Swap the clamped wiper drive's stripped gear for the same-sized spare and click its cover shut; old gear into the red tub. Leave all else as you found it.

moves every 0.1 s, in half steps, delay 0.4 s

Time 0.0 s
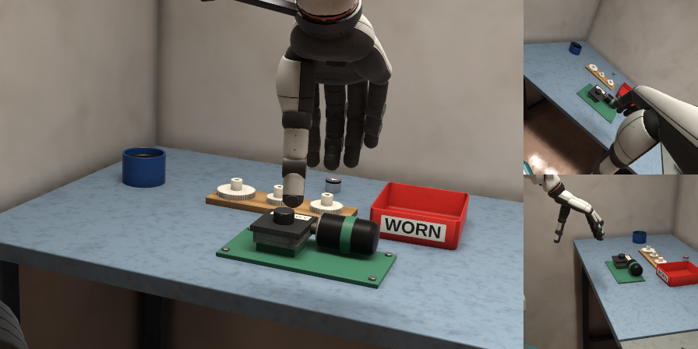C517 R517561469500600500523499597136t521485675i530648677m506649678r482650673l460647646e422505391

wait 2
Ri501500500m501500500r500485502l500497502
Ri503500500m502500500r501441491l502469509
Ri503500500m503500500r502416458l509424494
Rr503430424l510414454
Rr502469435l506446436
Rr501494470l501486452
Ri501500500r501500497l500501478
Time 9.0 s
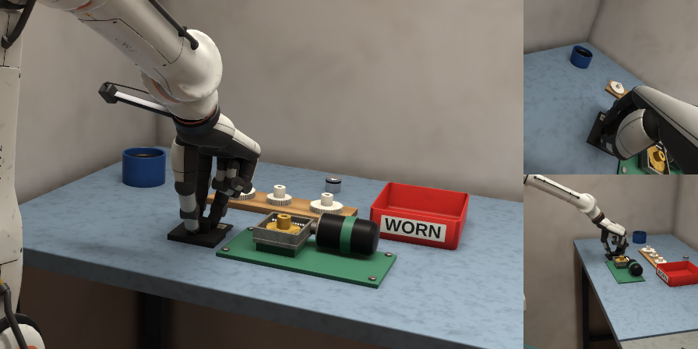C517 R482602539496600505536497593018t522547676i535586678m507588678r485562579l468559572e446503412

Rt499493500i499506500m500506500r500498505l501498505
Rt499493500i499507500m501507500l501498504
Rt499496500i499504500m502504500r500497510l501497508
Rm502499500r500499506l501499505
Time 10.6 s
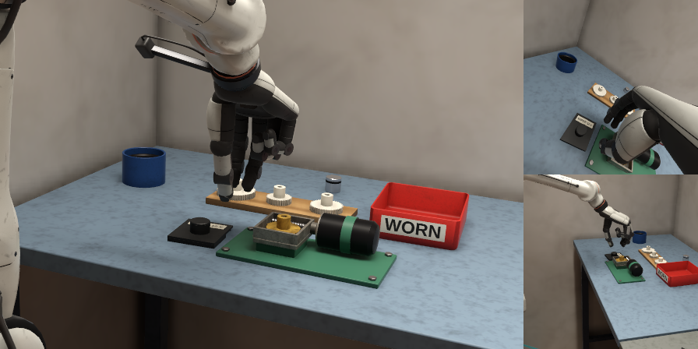C517 R498584533496600506536496593035t522539676i534595678m509594678r486558593l469556584e446502408

hold
hold
hold
hold
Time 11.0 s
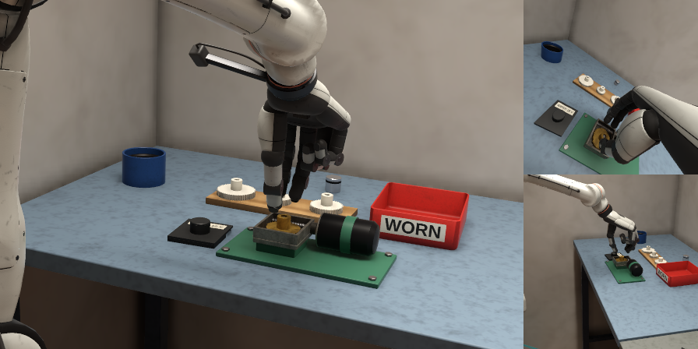C517 R513586527496600506536496593035t522539676i534595678m509594678r486557594l470555585e449502410

R500508500t500502500i500497500m500497500
R500520500t500504499i500498499m500498499
R500526500t501520495i499490497m499490496r500500497l501501497
R501522498t500503500i500498500m500498500r501500500l501500500
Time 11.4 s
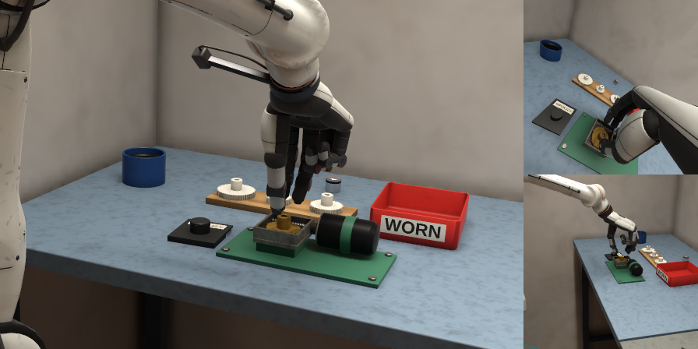C517 R514586527496600505536496593035t522539676i534595678m509594678r486557594l470555585e449502410

R501518498t501509498i499496499m500495499r500500499l500500499
R501516498t499491503i501504502m500503502r500500502l500500502
Rt500499500i500501500m500500501r499500500l500501500
R500504500t499500500m500501500r500500498l500500499
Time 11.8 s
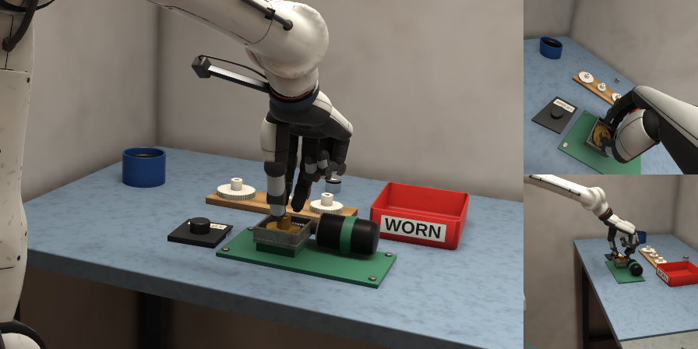C517 R514590527496600505536497593024t522545675i533590677m509590677r486557593l470555584e450503411

Rt500497501i500500501m500501501r500500501l500500501
Rr500500501
Rt500496501m500499501l501500501
Ri500494500m500495500
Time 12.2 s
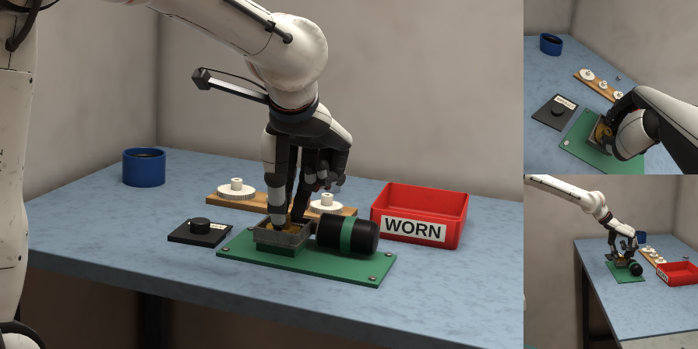C517 R514593527496600505536497593023t522546676i533590678m509589677r486557593l470556584e451503412

Rt500499500i500493499m500494499
Ri500493499m500494499
Ri500494500m500495500
Rm500496500
Ri500495500m500496500
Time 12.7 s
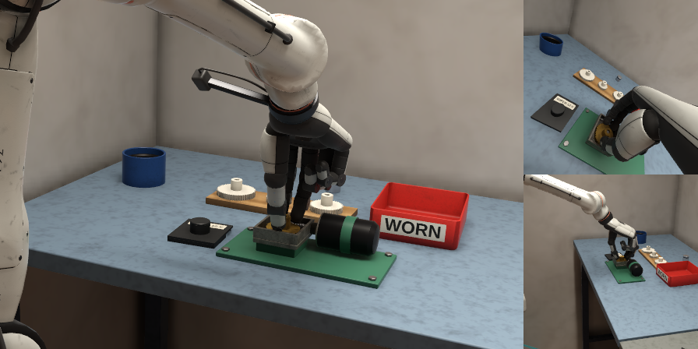C517 R514593528496600505536496593024t521543676i534589679m509588678r486557594l470556585e451503412

Ri500494499m500495500
Rt500501500i500498499m501500500
Rt500506499i499497499m500499499r500500499l500500499
Rt501512497i498495498m499496497r500500496l500500496
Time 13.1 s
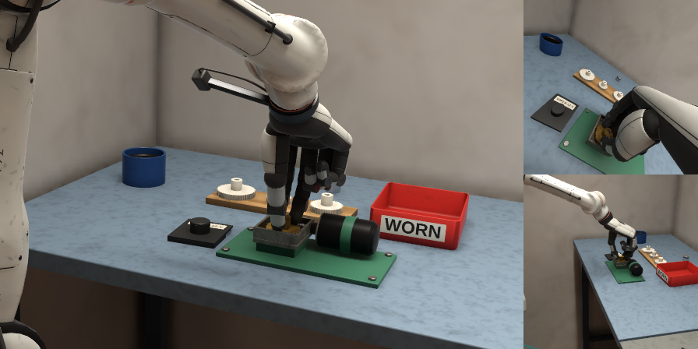C517 R514593528496600505536496593016t521543676i534580678m509581678r486557594l470556585e451503412

Rt501517495i498491497m499493496l501500496
Rm499492496r500500496l501501496
Rt501516496i498490497m500492497r500500496l501501496
Ri498490496r500501496
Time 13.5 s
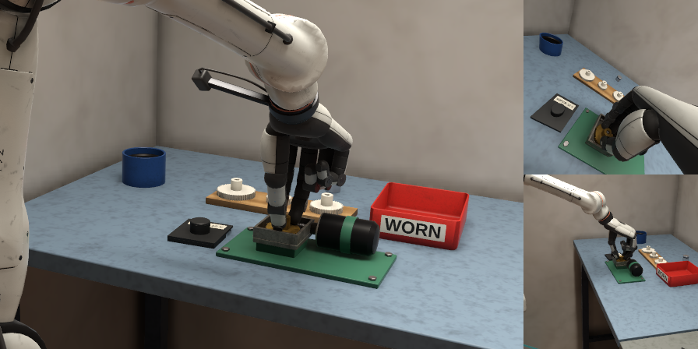C517 R514593528496600505536496593012t521545676i534578678m509579678r486557593l470556584e451503412

R499496497r500501496l500501497
R499490497r500501496l500501497
R499470497
R503450502r500501496l500501497
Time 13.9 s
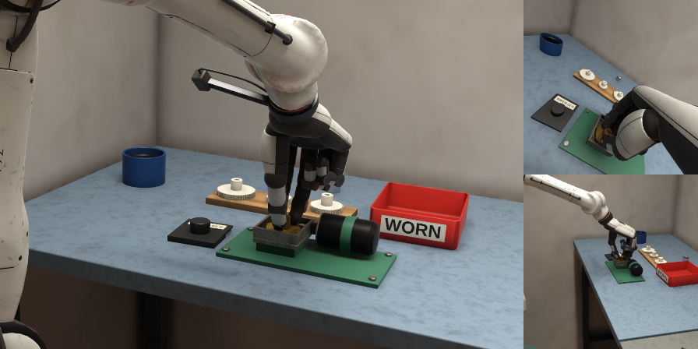C517 R514593528496600505536496593009t521547676i534577678m509578677r486557587l470557578e451503412

R523440513500502500500
R547444526500504500500
R570466539499506502500t502516495r499502498l500501499
R584488547500508500500
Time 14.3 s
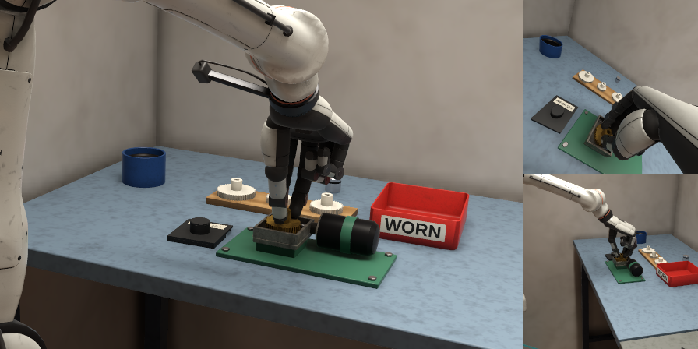C517 R514589527497600505536496593009t521547676i534577678m509578677r486558583l470558575e450503411

R591502551500510500500
R589500550501510498500
R589500550503510499500
R591498551504510497500
